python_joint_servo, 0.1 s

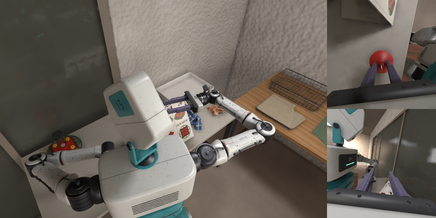R joints 111 89 -108 112 0 66 92, 361 -192 401, 1 100 0, 100 -1 0, 55. L joints 72 42 -92 137 -109 91 41, 273 132 48, 0 0 -100, -82 -57 0, 36. Torso joints 401. Base. Camera -359 70 1120, 69 -23 -69, -32 -95 0
right.servo_j([1.932, 1.547, -1.887, 1.957, 0.009, 1.157, 1.612])
right.gripper.move(0.055)
left.servo_j([1.263, 0.726, -1.605, 2.393, -1.903, 1.581, 0.711])
left.gripper.move(0.036)
torso.move(0.401)
base.move(0.000, 0.000, 0.000)

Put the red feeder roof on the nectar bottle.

left.servo_j([1.262, 0.726, -1.604, 2.393, -1.903, 1.582, 0.719])
left.gripper.move(0.000)
